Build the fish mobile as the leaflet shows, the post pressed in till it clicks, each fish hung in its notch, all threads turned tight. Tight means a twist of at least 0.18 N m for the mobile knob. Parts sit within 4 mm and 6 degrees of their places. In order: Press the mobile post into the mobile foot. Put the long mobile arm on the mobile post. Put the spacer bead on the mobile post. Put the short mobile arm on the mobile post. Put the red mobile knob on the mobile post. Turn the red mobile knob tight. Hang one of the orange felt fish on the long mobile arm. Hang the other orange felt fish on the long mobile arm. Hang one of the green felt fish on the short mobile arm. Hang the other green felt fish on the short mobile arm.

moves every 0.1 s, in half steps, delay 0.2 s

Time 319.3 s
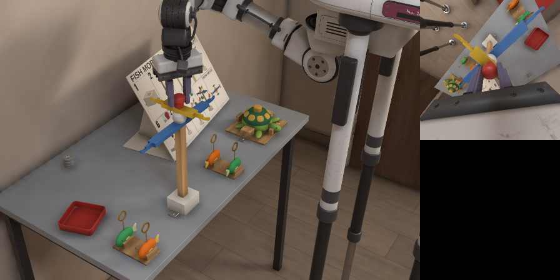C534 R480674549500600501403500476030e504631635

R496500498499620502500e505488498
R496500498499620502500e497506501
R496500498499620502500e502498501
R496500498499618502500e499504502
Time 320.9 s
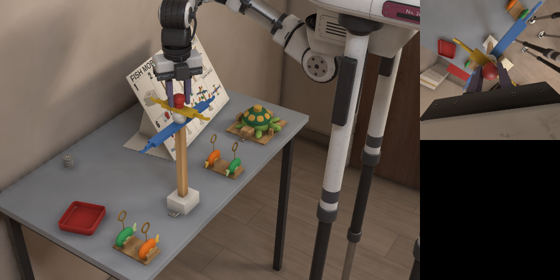C534 R480674549500600501599500515031e507625635

hold
hold
R497500501500504500514
hold
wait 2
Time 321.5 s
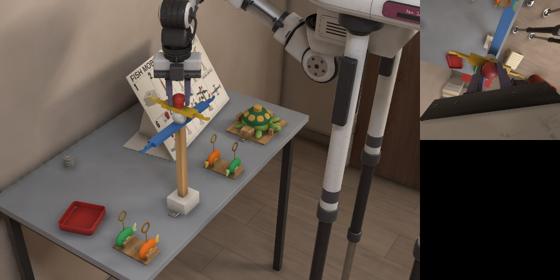C534 R480674549500600501600500500030e508624635

hold
hold
hold
hold
R501474498
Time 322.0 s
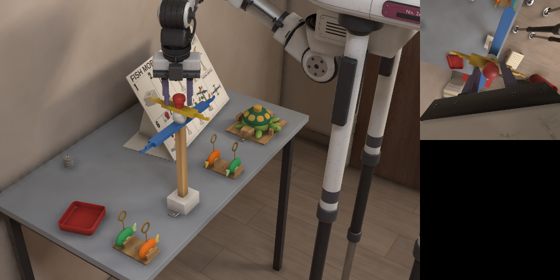C534 R480674549500600501600500499044e508624635

R503452504500498500508
R514454533505494503500
R525476568511488506500
R529498598519480508500e545498561
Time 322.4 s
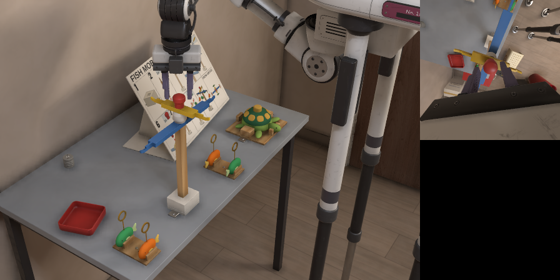C534 R480667551499600502600501501044e510621636

R526508612525474509500e549506565
R524514620527472508500e555508566
R524512620527472508500e563508568
R527512615527474508500e565510565
